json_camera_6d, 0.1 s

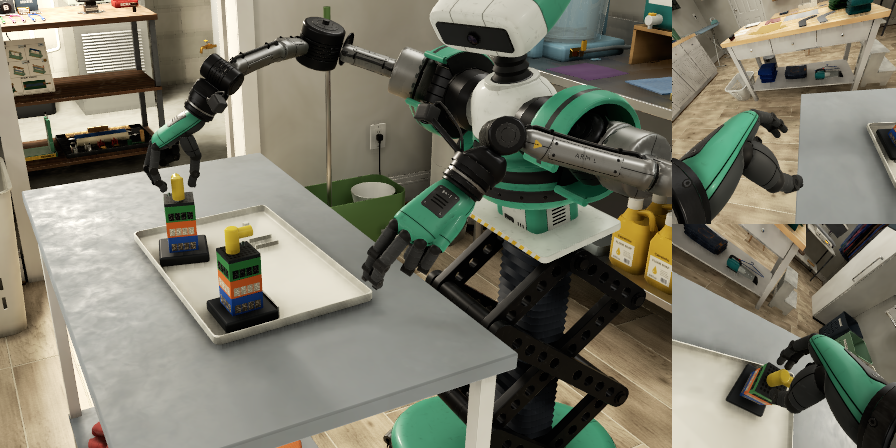R -303 -79 1465, 2 91 42, -98 11 -19, 38, tips 15 19 124, 24 71 125, 6 72 126, -10 42 59, -22 41 53. L 76 55 1042, -31 73 60, 62 -32 71, 71, tips 15 -3 124, 24 -90 125, 6 -90 125, -10 -41 66, -21 -39 60. Base. Camera 685, -1 -91 -41
{"right": {"position": [-0.303, -0.079, 1.465], "rotation": [0.220, 0.402, -0.889, -0.975, 0.112, -0.191], "gripper": 0.038, "thumb": [0.015, 0.019, 0.124], "index": [0.024, 0.071, 0.125], "middle": [0.006, 0.072, 0.126], "ring": [-0.010, 0.042, 0.059], "little": [-0.022, 0.041, 0.053]}, "left": {"position": [0.076, 0.055, 1.042], "rotation": [-0.717, -0.598, 0.358, 0.623, -0.319, 0.715], "gripper": 0.071, "thumb": [0.015, -0.003, 0.124], "index": [0.024, -0.090, 0.125], "middle": [0.006, -0.090, 0.125], "ring": [-0.010, -0.041, 0.066], "little": [-0.021, -0.039, 0.060]}, "base": [0.000, 0.000, 0.000]}

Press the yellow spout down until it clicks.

{"right": {"position": [-0.302, -0.097, 1.458], "rotation": [0.220, 0.407, -0.886, -0.975, 0.111, -0.190], "gripper": 0.041, "thumb": [0.015, 0.019, 0.124], "index": [0.023, 0.074, 0.125], "middle": [0.006, 0.074, 0.126], "ring": [-0.010, 0.041, 0.064], "little": [-0.021, 0.040, 0.056]}, "left": {"position": [0.077, 0.055, 1.042], "rotation": [-0.717, -0.598, 0.357, 0.623, -0.319, 0.715], "gripper": 0.072, "thumb": [0.015, -0.003, 0.124], "index": [0.024, -0.090, 0.125], "middle": [0.006, -0.090, 0.125], "ring": [-0.010, -0.041, 0.066], "little": [-0.021, -0.039, 0.060]}, "base": [0.000, 0.000, 0.000]}
